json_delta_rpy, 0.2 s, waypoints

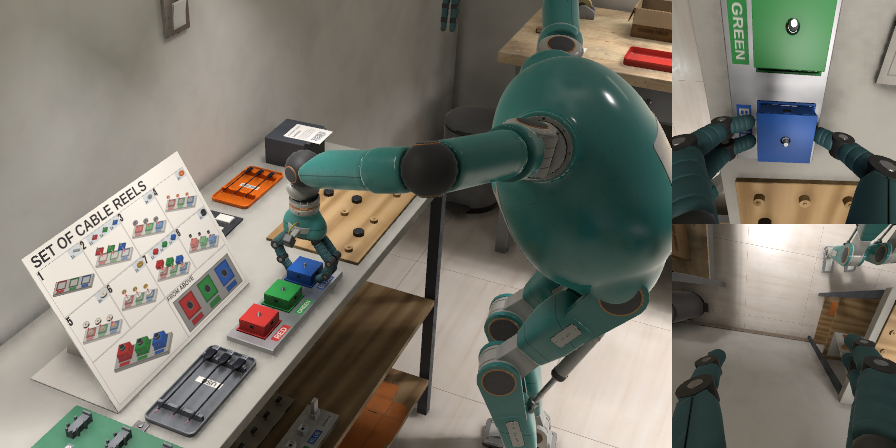R 334 -508 275, 0 0 -100, 0 100 0, 126, tips 0 -75 146, 12 74 147, -12 74 147. L 486 384 28, 1 -1 -100, 98 -21 1, 58, tips 0 38 137, 12 -37 138, -12 -37 138. Base. Camera 58 1808 1058, 21 -82 -53, -97 -25 0

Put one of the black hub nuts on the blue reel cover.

{"left": {"position": {"x": -0.3, "y": -2.7, "z": 3.1}, "rotation": {"roll": -0.2, "pitch": -0.1, "yaw": 0.2}, "thumb": {"thumb_x": 0.0, "thumb_y": 0.5, "thumb_z": -0.3}, "index": {"index_x": 0.0, "index_y": -0.4, "index_z": -0.1}, "middle": {"middle_x": 0.0, "middle_y": -0.3, "middle_z": 0.1}}, "base": {"forward": -0.1, "left": 0.1, "turn_left": 0.0}}
